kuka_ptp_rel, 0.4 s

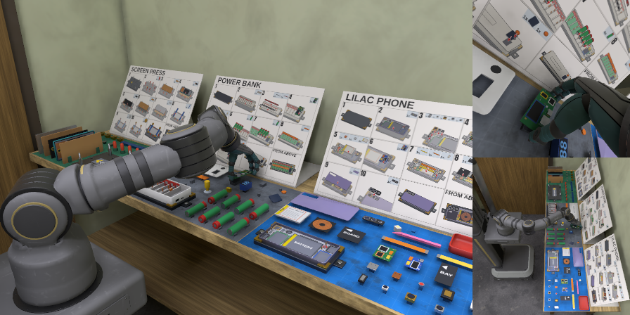R joints 38 76 79 79 -107 64 65, 647 20 28, 0 0 -100, 96 -28 0, 66, tips 13 0 105, 18 78 106, 3 78 105. Torso joints 489. Base. Camera -188 -601 494, 74 57 -37, 61 -80 -2

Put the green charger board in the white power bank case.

PTP_REL {A1 -0.01, A2 -0.32, A3 0.10, A4 -0.10, A5 0.38, A6 0.12, A7 -0.21}
GRIP(51.1)
